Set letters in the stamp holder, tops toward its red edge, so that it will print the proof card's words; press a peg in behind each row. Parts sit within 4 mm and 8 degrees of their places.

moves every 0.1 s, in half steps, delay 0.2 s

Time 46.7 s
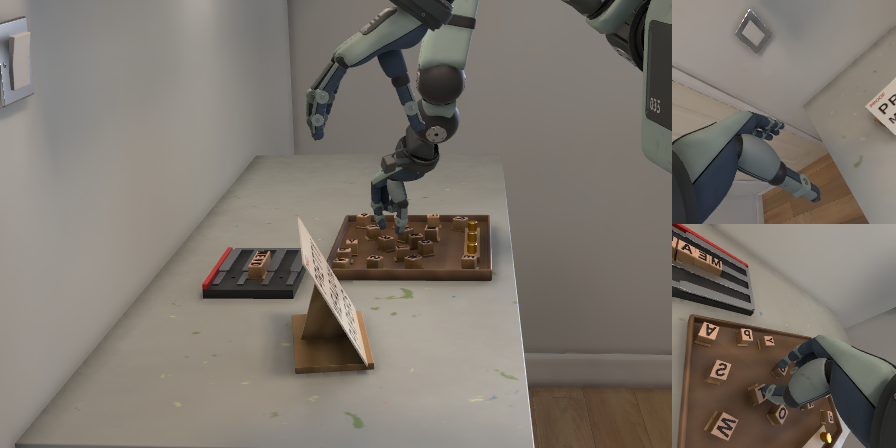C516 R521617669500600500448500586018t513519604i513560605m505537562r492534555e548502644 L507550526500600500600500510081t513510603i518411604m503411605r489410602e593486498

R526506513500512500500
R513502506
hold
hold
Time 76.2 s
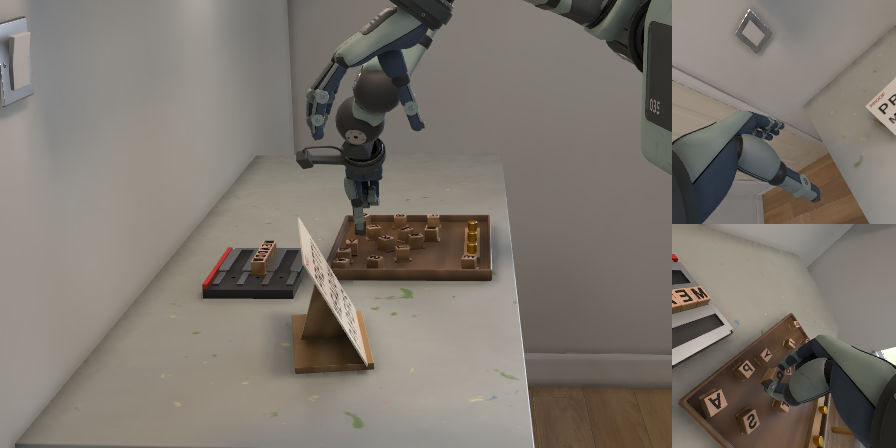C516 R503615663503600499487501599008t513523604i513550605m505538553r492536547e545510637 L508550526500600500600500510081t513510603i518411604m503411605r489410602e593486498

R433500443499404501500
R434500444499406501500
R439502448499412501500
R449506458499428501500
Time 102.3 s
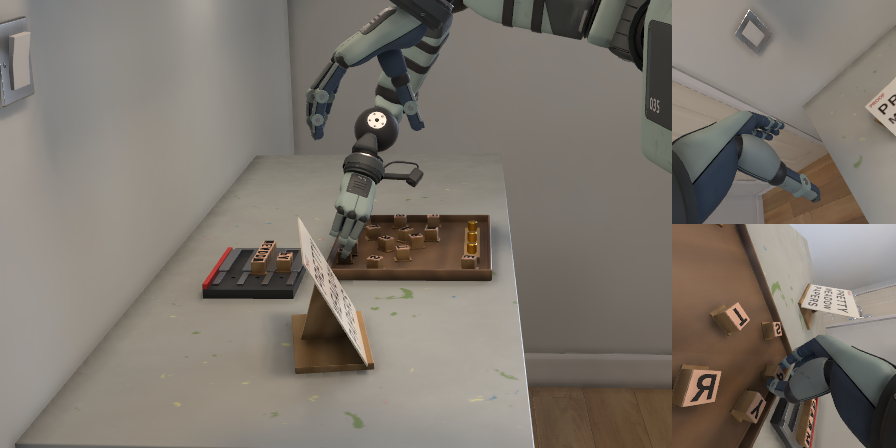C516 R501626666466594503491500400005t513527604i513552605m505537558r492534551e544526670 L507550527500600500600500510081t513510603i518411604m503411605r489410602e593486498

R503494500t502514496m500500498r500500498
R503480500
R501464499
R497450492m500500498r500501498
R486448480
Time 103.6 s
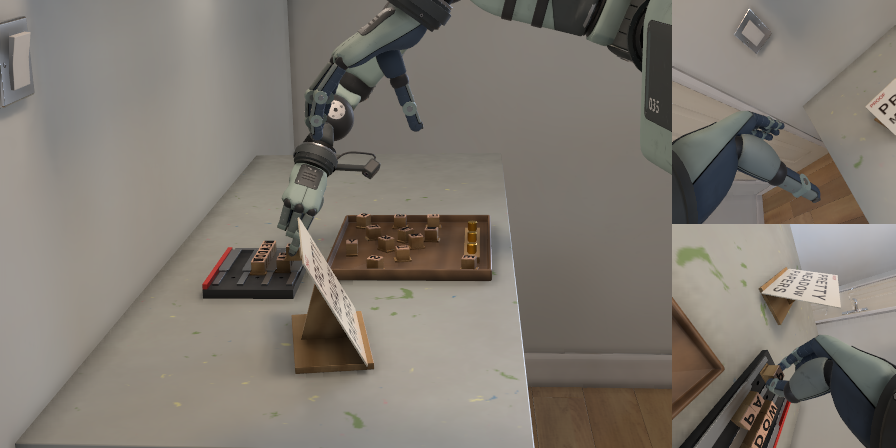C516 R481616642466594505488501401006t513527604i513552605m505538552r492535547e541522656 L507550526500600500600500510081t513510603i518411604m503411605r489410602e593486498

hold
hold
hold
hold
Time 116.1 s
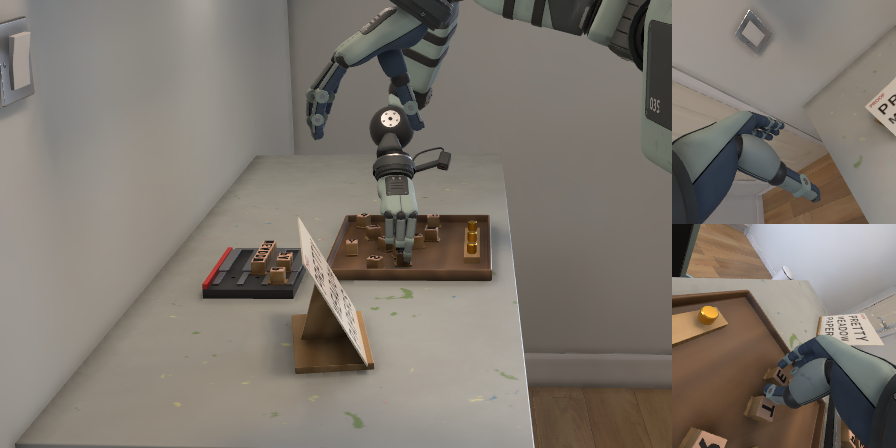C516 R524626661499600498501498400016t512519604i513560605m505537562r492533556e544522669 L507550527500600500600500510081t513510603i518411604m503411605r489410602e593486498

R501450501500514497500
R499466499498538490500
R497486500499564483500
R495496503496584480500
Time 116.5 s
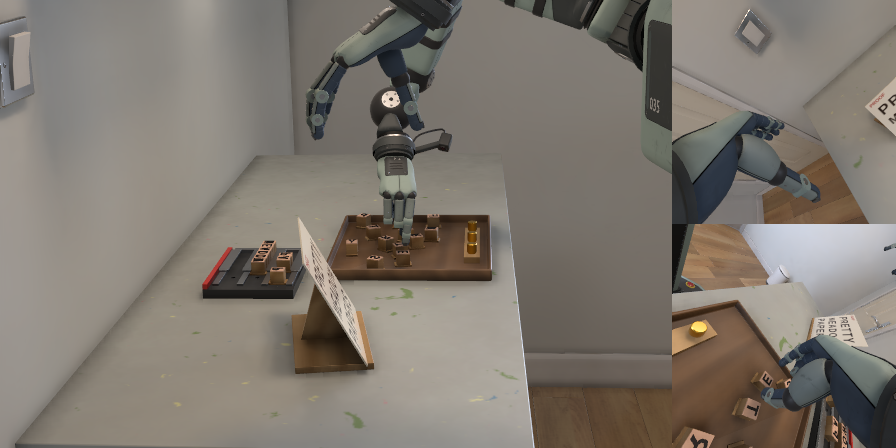C516 R524616661500600497493497400024t512514604i513565606m505537562r492533556e548513669 L508550527500600500600500510081t513510603i518411604m503411605r489410602e593486498

R493498505492592479500
R495502503488594481500
R496506504485596484500
R496510504482596487500
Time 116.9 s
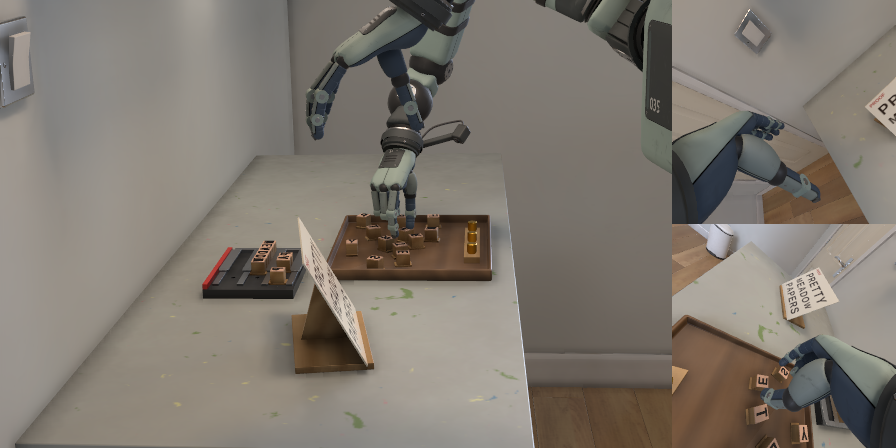C516 R523616661510599491442498419025t512514604i513565605m505537562r492533556e552509673 L507550527500600500600500510081t513510603i518411604m503411605r489410602e593486498

R499514504482590490500
R500512503486566495500
R501508501491542498500
R501504501496524499500
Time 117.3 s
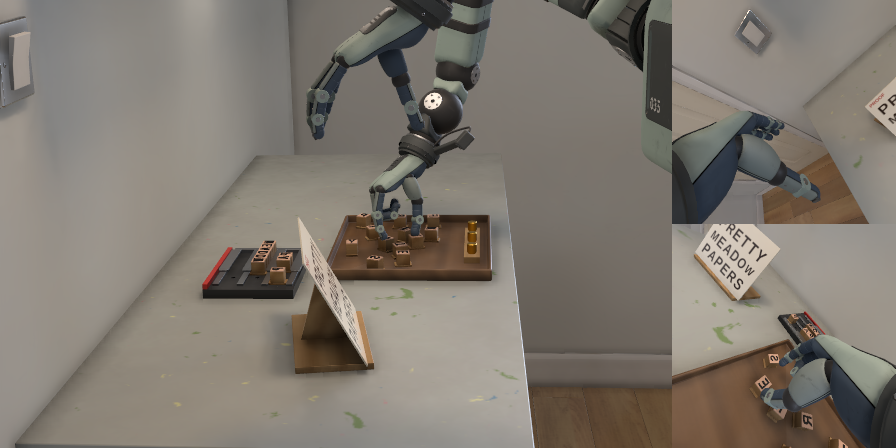C516 R522618662507596471403500476025t512514604i513565605m505537562r492533556e556508679 L508550527500600500600500510081t513510603i518411604m503411605r489410602e593486498

R501502499497512500500
R501500499
hold
hold
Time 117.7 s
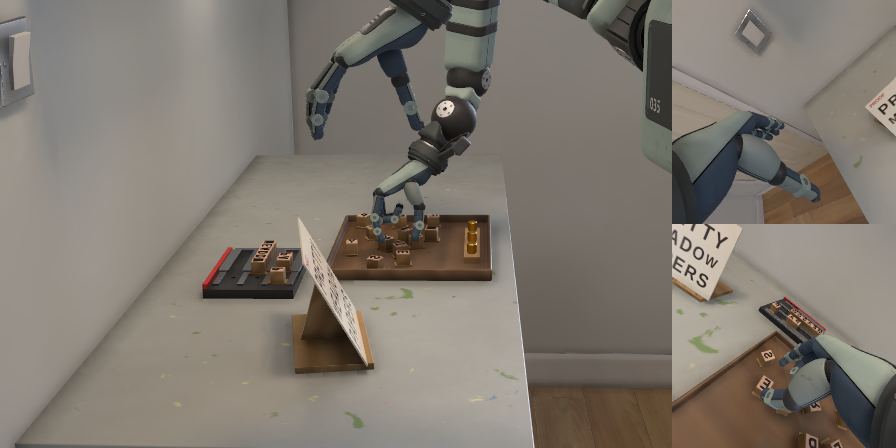C516 R521619662501594466400500498025t512514604i513565605m505537562r492533556e556509681 L507550527500600500600500510081t513510603i518411604m503411605r489410602e593486498

R508500497500502500500t501503501i500496500
R515506492500504500500t501505501i500495500
R512516492t500505500i500495500
R505522497t500505500i500494500
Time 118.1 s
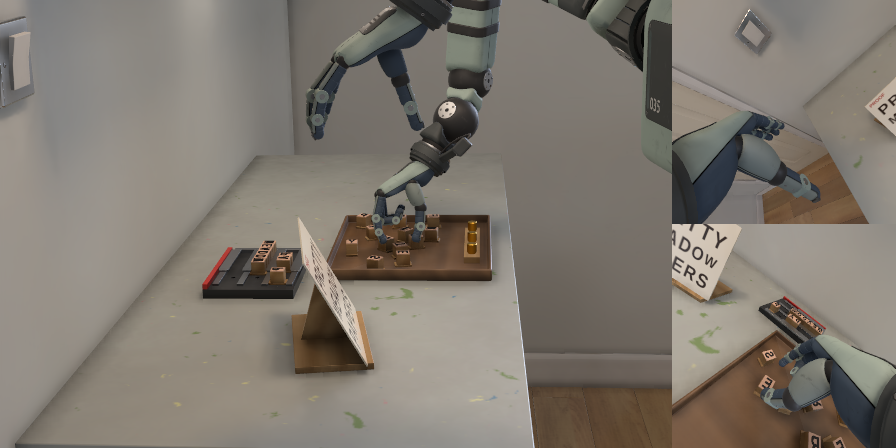C516 R522620661500594466400500499023t513515605i513563606m505537562r492533556e556509681 L507550527500600500600500510081t513510603i518411604m503411605r489410602e593486498

R501522501t500505500i500494500
R501520499t500505500i500494500
R501512499t500505500i500494500
Rt500505500i501494500
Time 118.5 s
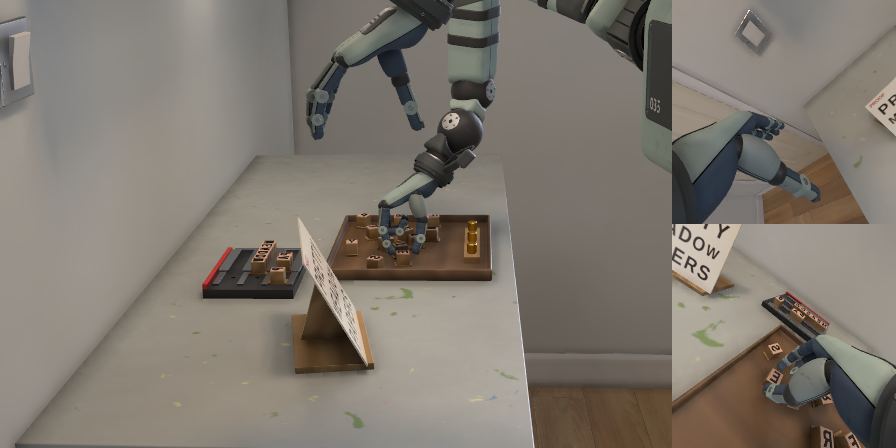C516 R523625660500594466400500500012t513522605i513555606m505537562r492533556e554515683 L507550527500600500600500510081t513510603i518411604m503411605r489410602e593486498

Rt500500499
Rt500505498i501494498r500500499
Rt501511497i501489496m500500497r500500498
Rt501516496i501487495r500500497
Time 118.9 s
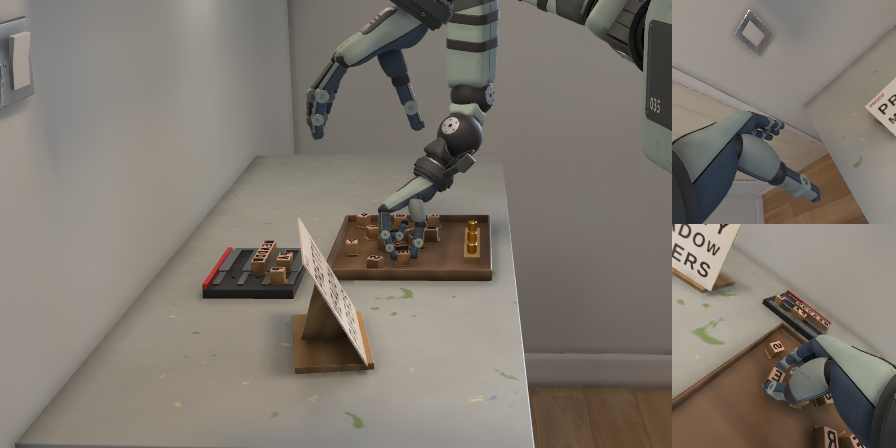C516 R523625661500594466400500500010t513522605i513552606m505537562r492533556e554515683 L508550527500600500600500510081t513510603i518411604m503411605r489410602e593486498

hold
Rt501516495i502487495m500500497r500500498
Rr500500498
Rm500500497r500500498
hold
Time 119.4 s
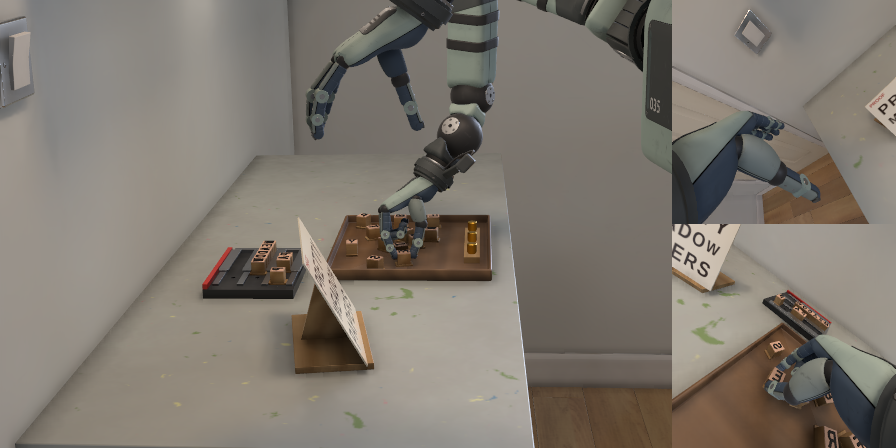C516 R523625661500594466400500500008t513524604i513551605m505537559r492533553e554515683 L507550527500600500600500510081t513510603i518411604m503411605r489410602e593486498

Rt502514496i503485495m500500497r500500498
hold
R501498499
Rt501514496m500500498r500501498
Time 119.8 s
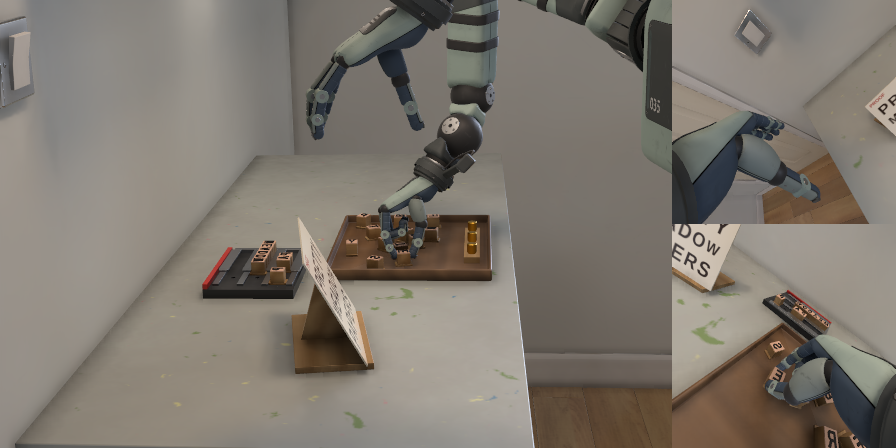C516 R523625661500594466400500500007t513525604i513552605m506537555r492534550e554515683 L507550527500600500600500510081t513510603i518411604m503411605r489410602e593486498

hold
hold
R501482499
R501462499t502514496m500501499r500501499
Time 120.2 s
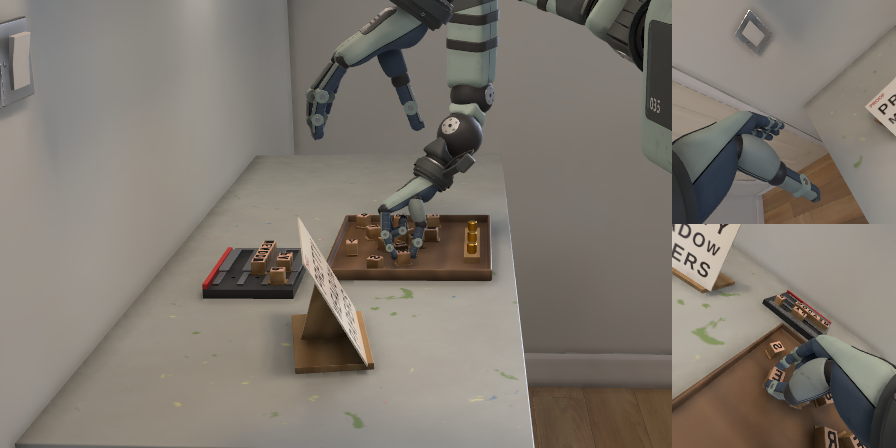C516 R523625660500594466400500500008t513524604i514552606m506537553r492534548e554515683 L507550527500600500600500510081t513510603i518411604m503411605r489410602e593486498

R498450496
R490450491500502500500
R460466475500504500500
R432486459501508499500
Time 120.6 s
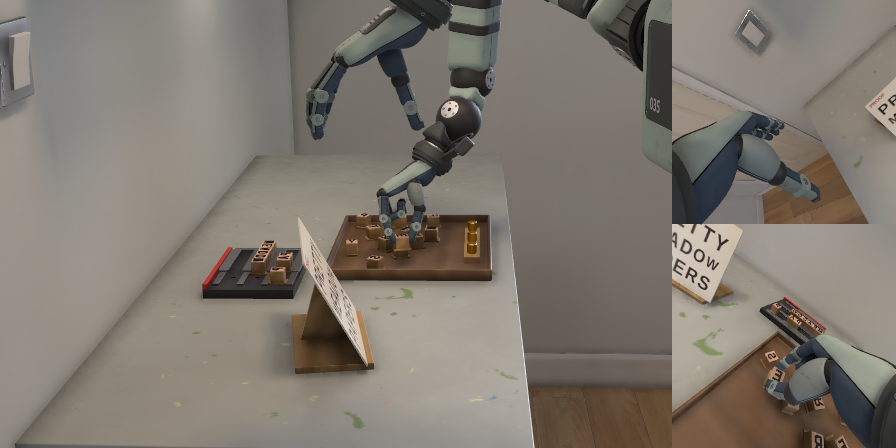C516 R522618660500594466400500500008t513524604i514552606m506538552r492535547e556509681 L508550527500600500600500510081t513510603i518411604m503411605r489410602e593486498

R412496449501510499500
R402500442501510499500
R401500439500512500500
R401500439500512500500
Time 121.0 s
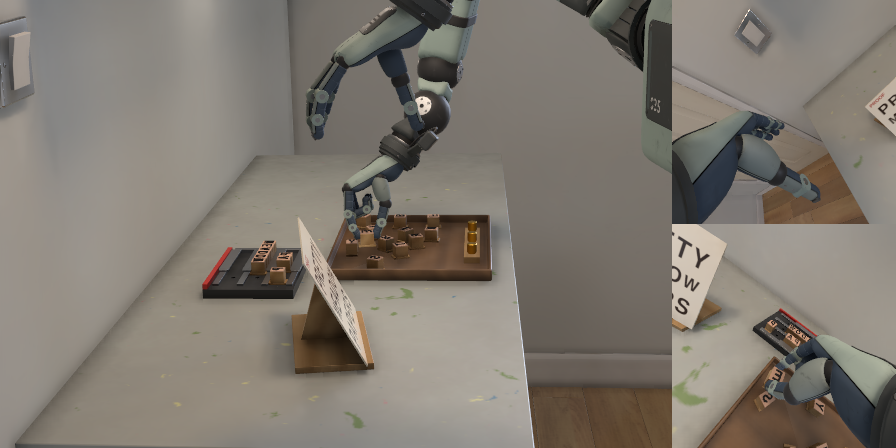C516 R503615650499594466400501506008t513524604i514552606m506538552r492535547e550505665 L507550526500600500600500510081t513510603i518411604m503411605r489410602e593486498

R403500441501512501500
R407500445501512501500t503514496i501486495r500501500
R430500459500508500500
R456500474500506500500
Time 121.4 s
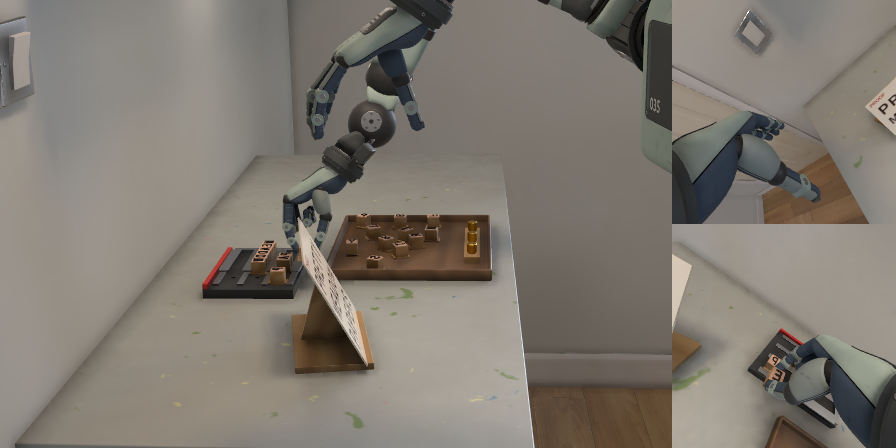C516 R484615638496594467401501514008t513524604i514552606m506538552r492535547e546509654 L508550526500600500600500510081t513510603i518411604m503411605r489410602e593486498

R479500487
R491498495
R499498499
hold
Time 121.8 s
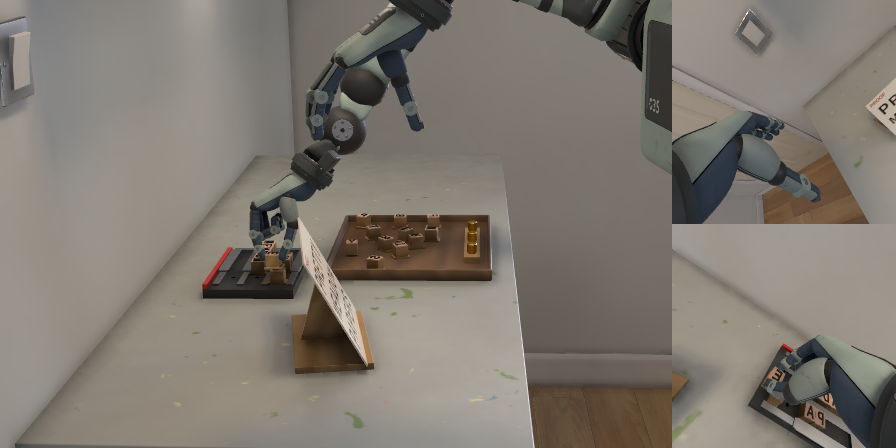C516 R474615633495594467402501518008t515524604i513552605m506538552r492536547e543513648 L508550526500600500600500510081t513510603i518411604m503411605r489410602e593486498

hold
R507508498503492508500
R508516497504484517500
R507520498504488520500
R506518505503496518500
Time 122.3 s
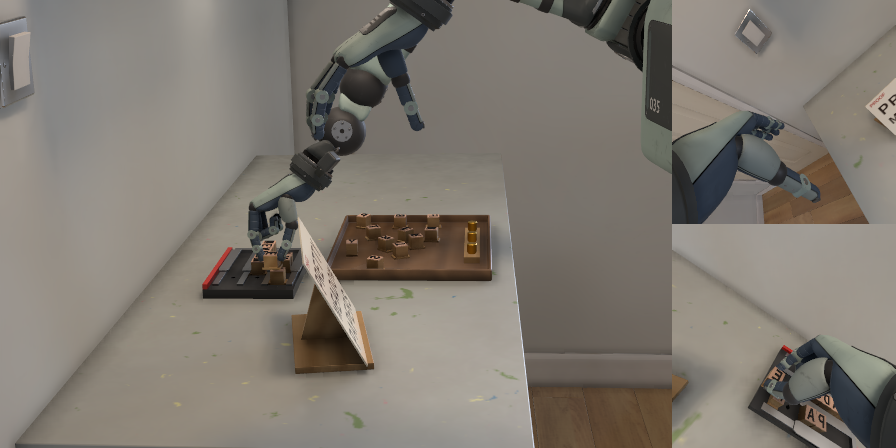C516 R474616633493594468401498515008t515524604i513552605m506538552r492536547e542514648 L507550526500600500600500510081t513510603i518411604m503411605r489410602e593486498

R508514518501498511500
R508506531
R506502535t500514496
R505500534
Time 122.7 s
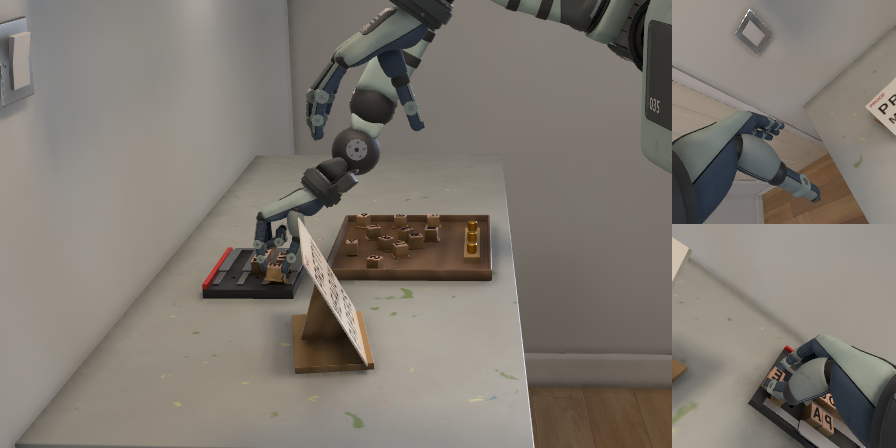C516 R475620634484594469401486509008t515524604i513551605m506538552r492536547e541518650 L507550526500600500600500510081t513510603i518411604m503411605r489410602e593486498

R505500531
R505502531
R504504520
R505506507
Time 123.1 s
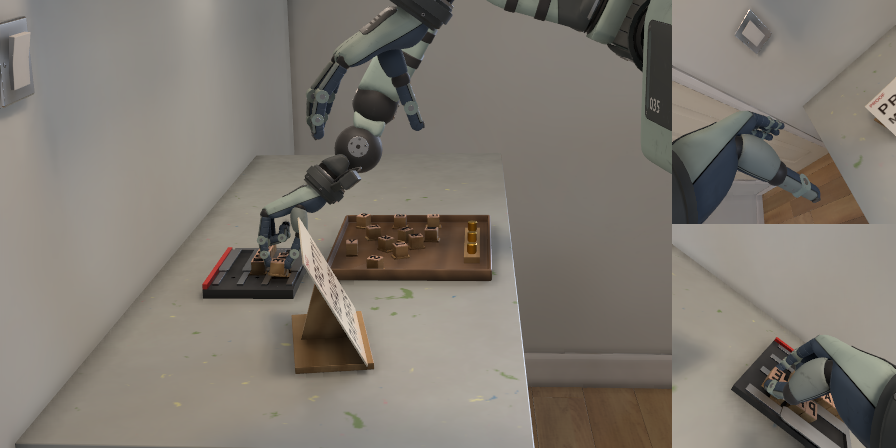C516 R476621641484594469401486509008t514524604i513552605m506538552r492536547e541518654 L508550526500600500600500510081t513510603i518411604m503411605r489410602e593486498

R506502500
R507500498
R507498498500502494500
R504500498499500489500
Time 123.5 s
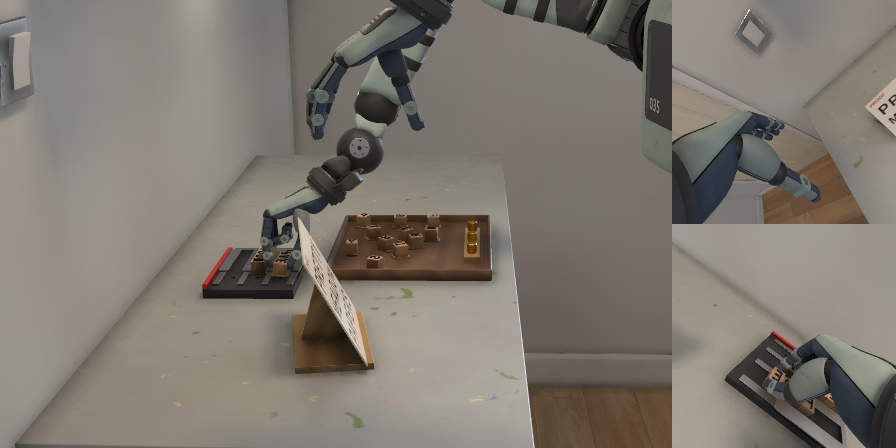C516 R477622644484594469401486509008t514524604i513552605m506538552r492536547e541519656 L507550526500600500600500510081t513510603i518411604m503411605r489410602e593486498

R501502499499500483500
R499504499499500480500
R499504499499500486500
R500502500
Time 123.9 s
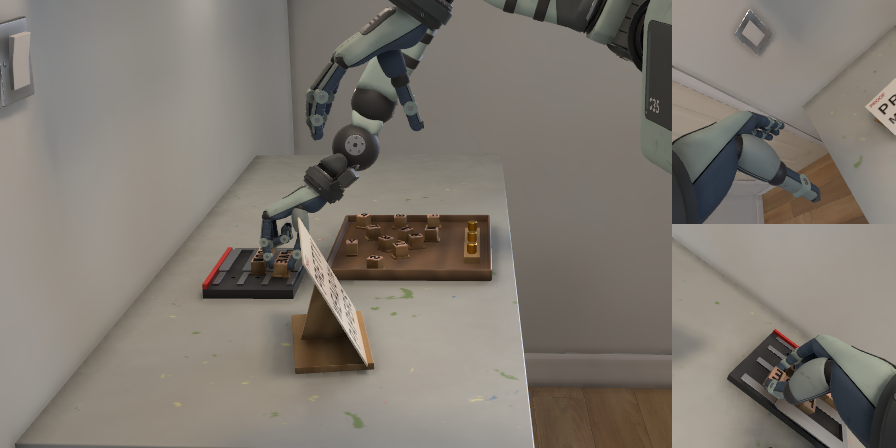C516 R477622644491594469401493510008t514525604i513552606m506538552r492536547e541519655 L507550526500600500600500510081t513510603i518411604m503411605r489410602e593486498

hold
hold
R501500501
R501502501
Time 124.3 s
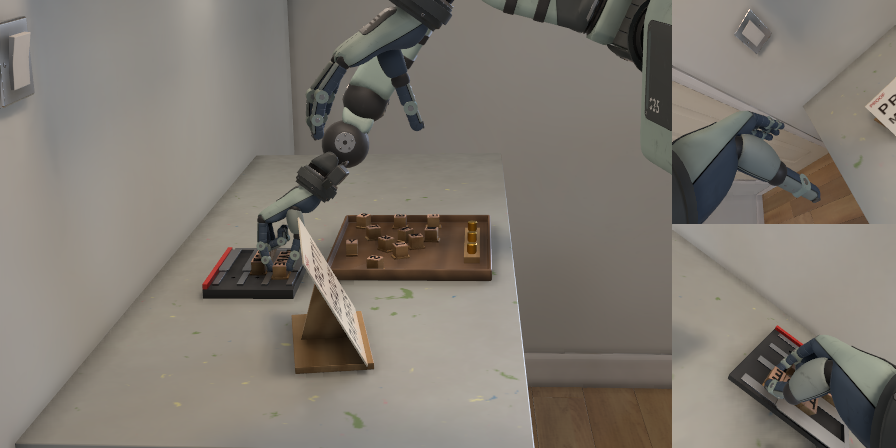C516 R477623644496595468401500510008t514525604i513552606m506538552r492536547e541519655 L507550526500600500600500510081t513510603i518411604m503411605r489410602e593486498

hold
hold
hold
hold
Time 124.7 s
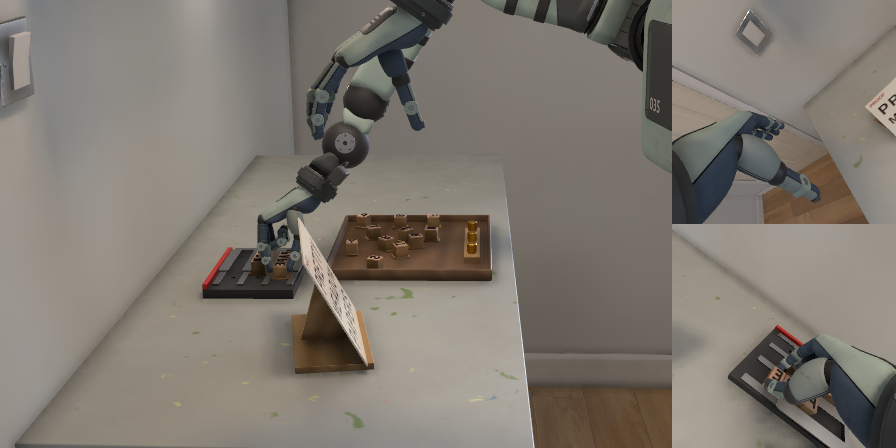C516 R477623644496595468401500510008t514525604i513552605m506538552r492536547e541520655 L508550526500600500600500510081t513510603i518411604m503411605r489410602e593486498

Rt500510497i502488496
R501498499t500503499i501496499
Rt500499500i500501500
R503498500
R503496500i499501500
R501494501t500499500i499501500
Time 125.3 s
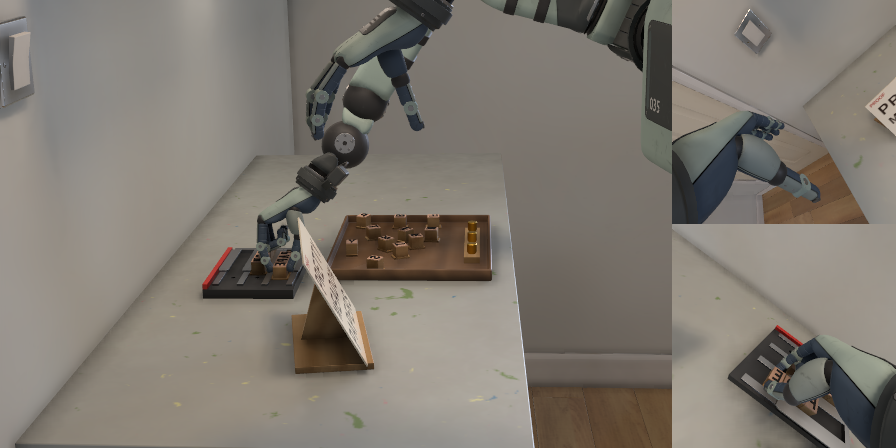C516 R476623644496595468401500510010t514523604i513553606m506538552r492536547e541520655 L507550526500600500600500510081t513510603i518411604m503411605r489410602e593486498

R503488500t500497500i500503500
R503480500t500493500i500508500m500499502r500499502
R504470501500496500500t499491500i500510500m500500504r500499504
R506468505500490500500m500498506r500499504
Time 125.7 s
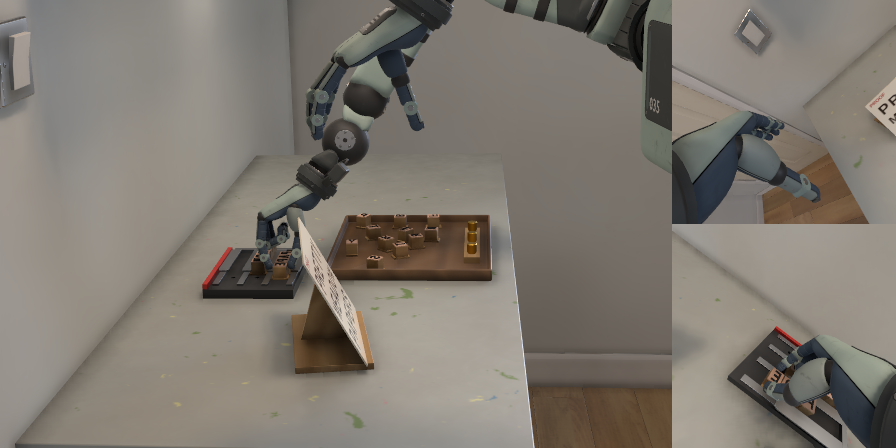C516 R477621644496595468401500510015t513520604i513557606m506538553r492536547e542518655 L507550526500600500600500510081t513510603i518411604m503411605r489410602e593486498

R516476515503474500500m500499506r500499505
R531490525506456500500t500499500m500499506r500499504
R543496536509436502500r500499504
R551498545510420504500
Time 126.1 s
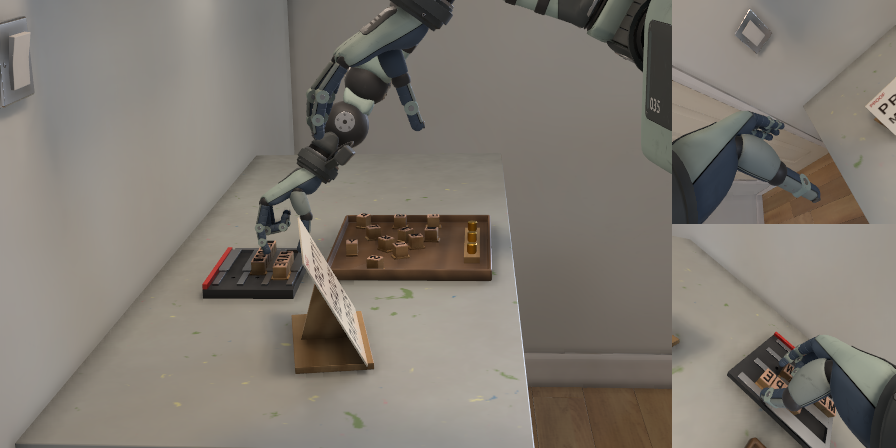C516 R479616646501595470400500496024t513514604i513565606m506536559r492535552e543515657 L508550526500600500600500510081t513510603i518411604m503411605r489410602e593486498

R557498548510412506500
R561498549510408509500
R562498547509408511500
R562500547508408509500
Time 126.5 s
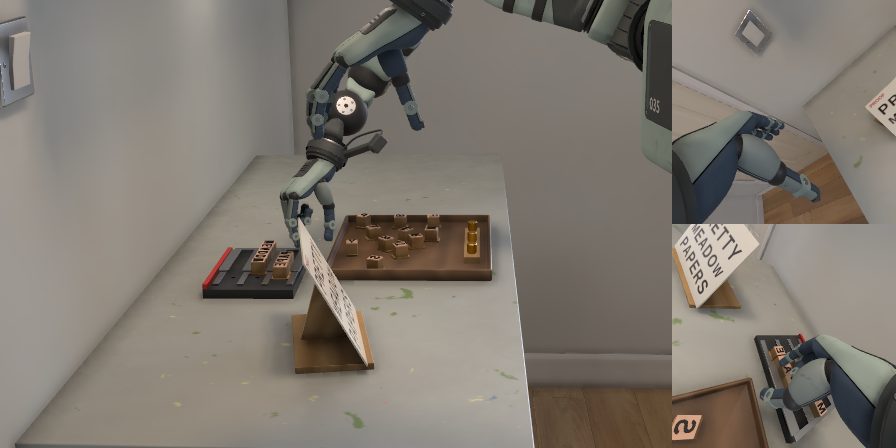C516 R491616655513598482419499441024t513514604i513565606m506536562r492534555e544519665 L507550527500600500600500510081t513510603i518411604m503411605r489410602e593486498

R564500549506408511500
R565500550505408512500e508534536
R565500550502410513500e514522542
R562502547499412513500e513514533
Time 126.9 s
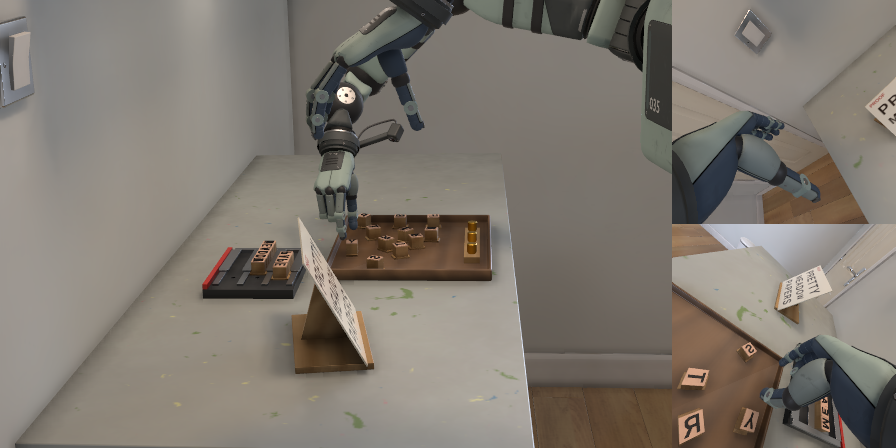C516 R506617668511599498484500401024t513514604i513565606m506536562r492534555e545528674 L507550527500600500600500510081t513510603i518411604m503411605r489410602e593486498

R558506543497416513500e508512518
R550508537496426510500e502508507
R537506525498450506500e500500500
R523504513497472503500
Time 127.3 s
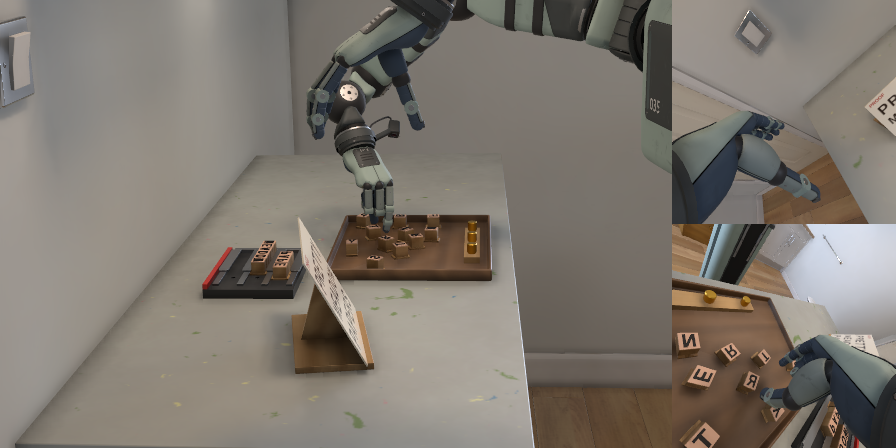C516 R516618677503600501539500408024t513514604i513565606m506536562r492534555e547529679 L508549527500600500600500510081t513510603i518411604m503411605r489410602e593486498

R513502506499486501500
R507500504501492501500
hold
hold
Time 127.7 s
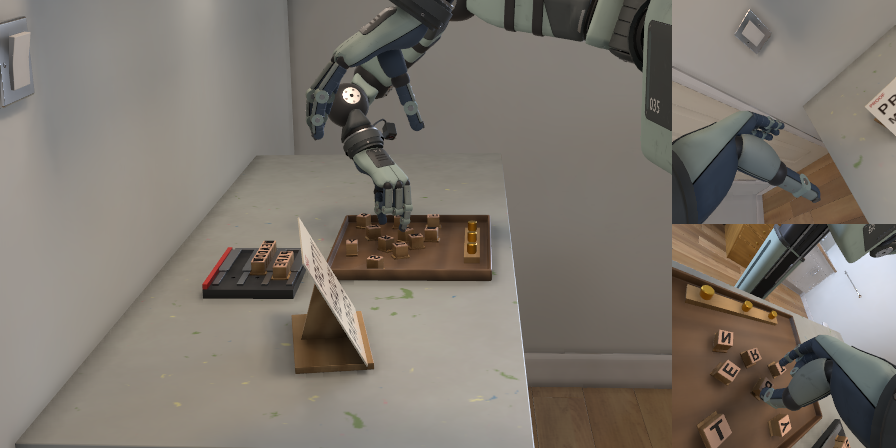C516 R520619680500600499557499418024t513514604i513565606m506536562r492534555e547530679 L507550527500600500600500510081t513510603i518411604m503411605r489410602e593486498

hold
hold
R493506496t500502500i500497500
R484512497500498500500t500505500i500493500
R489520498t500505500
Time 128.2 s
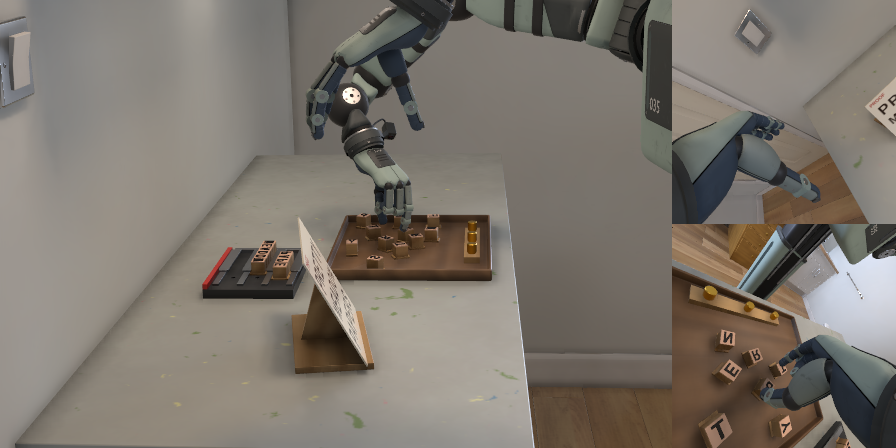C516 R520619680500600500557500418024t513514604i513565606m506536562r492534555e546529678 L507550527500600500600500510081t513510603i518411604m503411605r489410602e593486498

R497524497t500505500i500493500
R501522499t499504500i500493500
R504518498t500504500i501493500
R504510498t500504500i501493500
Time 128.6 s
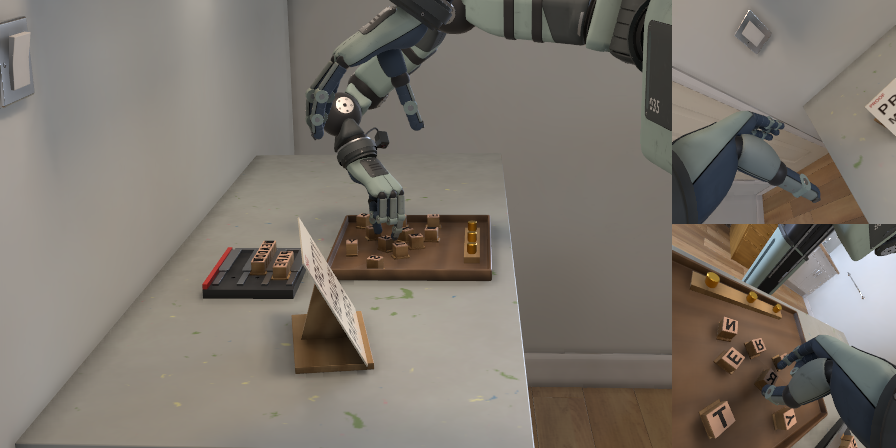C516 R518624680501600500558500419015t513519605i513557606m506536562r492534555e546536680 L507550527500600500600500510081t513510603i518411604m503411605r489410602e593486498

Rt500505500i501493500
Rt500501500i500497499
Rt501506498i501492497r500500499
Rt501512497i502488495m500500497r500500497
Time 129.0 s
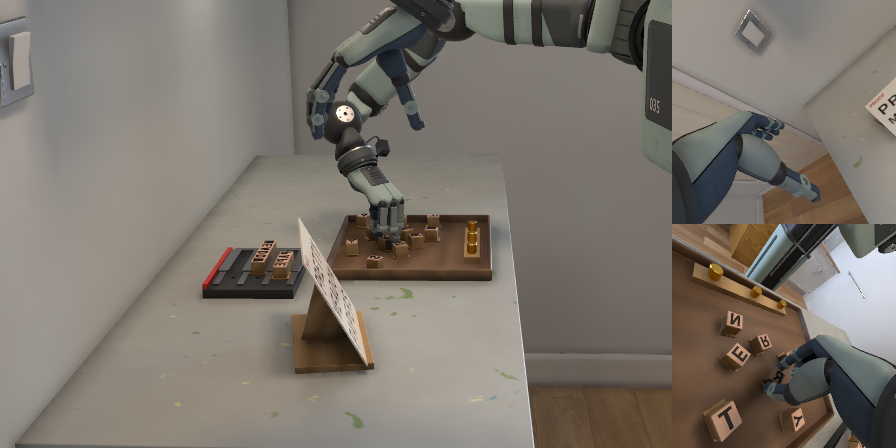C516 R518626680500600500558500419010t513522605i513551607m506536562r492534555e546537680 L508550527500600500600500510081t513510603i518411604m503411605r489410602e593486498

Rt501516495i502486494
Ri502487495
Rt501516495i502486495m500500497r500500498
Rt502515496r500500498
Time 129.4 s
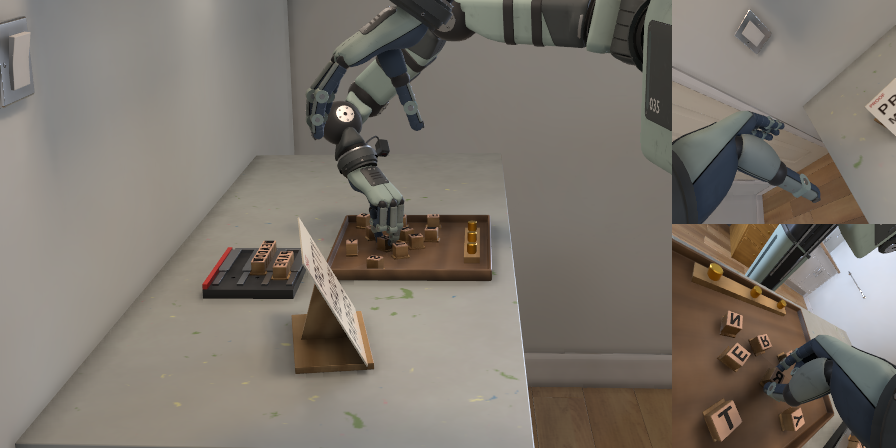C516 R518626680500600500558500419008t512522604i513549605m506536559r492534553e546537680 L507550527500600500600500510081t513510603i518411604m503411605r489410602e593486498

Rm500500497r500500498
hold
Rm500500497r500500498
R503490500
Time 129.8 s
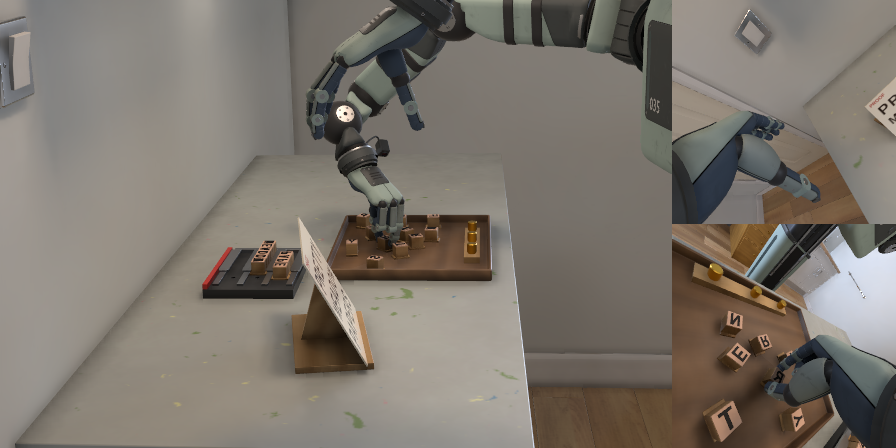C516 R518626680500600500558500419008t512523604i513550606m506537557r492534551e546537680 L507550527500600500600500510081t513510603i518411604m503411605r489410602e593486498

R503474500
R503458497500502500500m500501498r500501498
R500450494500504500500
R492458488500516500500
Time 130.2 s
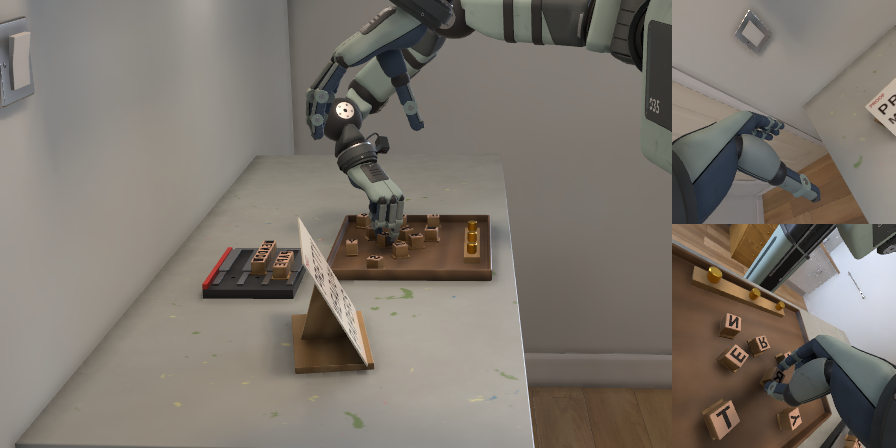C516 R518624680500600500558500419008t513523604i513550606m506537554r492534549e546535680 L507550527500600500600500510081t513510603i518411604m503411605r489410602e593486498

R482476476500536500500
R467492462500556500500r500501499
R456498450500576500500
R448498444500588500500
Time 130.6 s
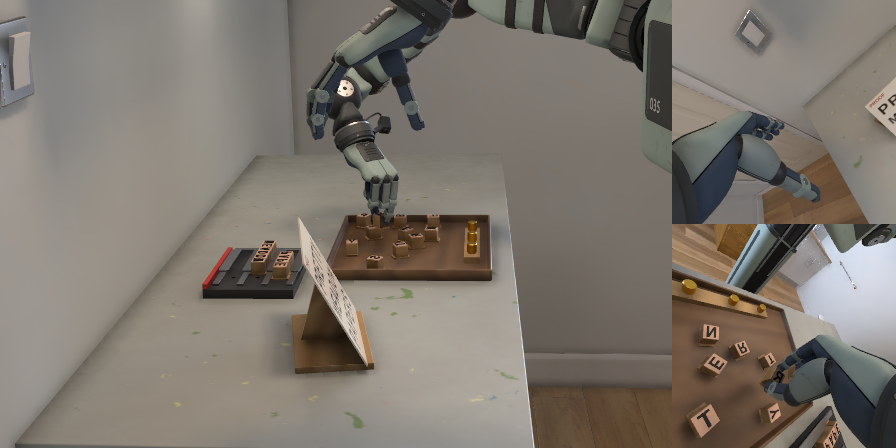C516 R515616677500600500546500411009t513523604i513550606m506538553r492535547e548528680 L508550527500600500600500510081t513510603i518411604m503411605r489410602e593486498

R447496439500592500500
R445496438500594503500
R444498440501594501500
R444498440501594501500
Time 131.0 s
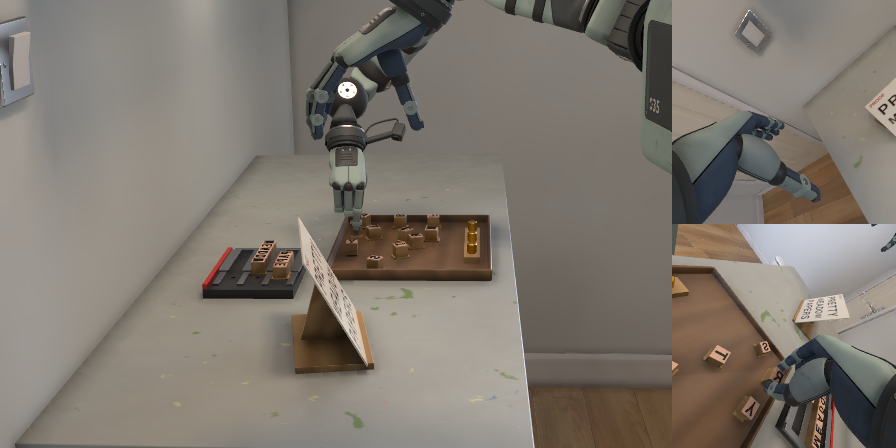C516 R504616666501600500486500401009t513523604i513550606m506538553r492536547e548520677 L507550527500600500600500510081t513510603i518411604m503411605r489410602e593486498

R444498440501594501500
R444500440501592501500
R444502440501592501500
R447504442501590501500
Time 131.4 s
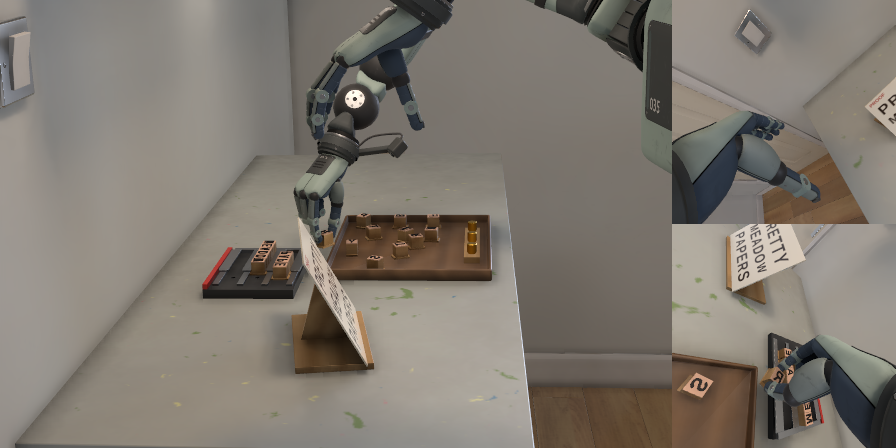C516 R491616653500600500425500434009t513523604i513550606m506538553r492536547e548511667 L508550527500600500600500510081t513510603i518411604m503411605r489410602e593486498

R451506446503582500500
R462506458501564501500
R477506474500542500500
R489504488500524500500
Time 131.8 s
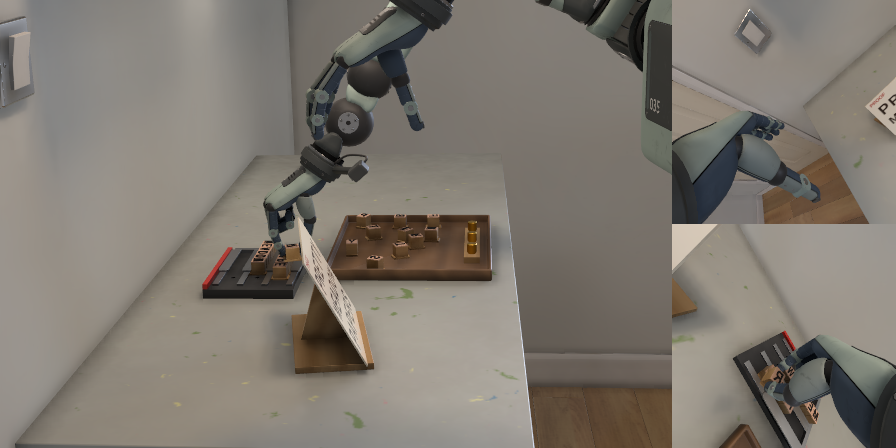C516 R478617640500600501400500499009t513523604i513550606m506538553r492536547e543511646 L507550526500600500600500510081t513510603i518411604m503411605r489410602e593486498

R496502496500512500500
R500500497
hold
hold
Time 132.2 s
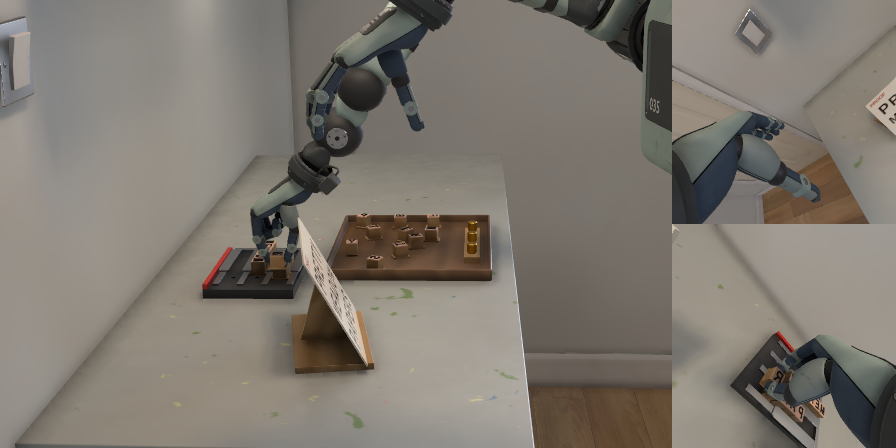C516 R475617638500600501401500515009t513523604i513550606m506538553r492536547e543513642 L507550526500600500600500510081t513510603i518411604m503411605r489410602e593486498

hold
R501498501
hold
hold
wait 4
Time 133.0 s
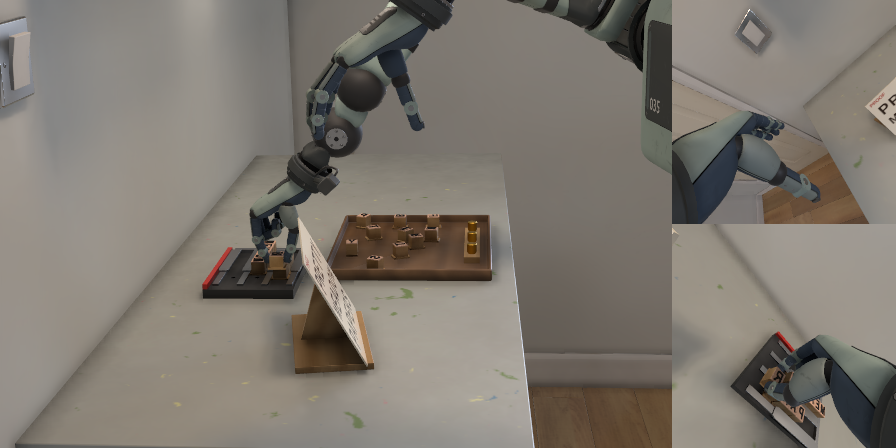C516 R475617637500600501401500515009t513523604i513550606m506538553r492536547e543513642 L507550526500600500600500510081t513510603i518411604m503411605r489410602e593486498

R503502503502498510500
R503506503503496518500
R504514501501498520500
R504518504501500517500
R505514512501500511500
